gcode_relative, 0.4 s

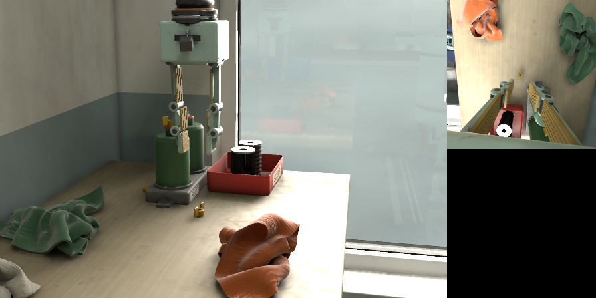R 222 694 157, 0 0 -100, 9 100 0, 46. Base. Camera -934 375 436, 95 22 -24, 22 -98 0

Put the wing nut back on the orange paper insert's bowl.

G91 G1 X-11.8 Y-4.0 Z-72.9 A0.2 B0.2 C-1.1 S46.2
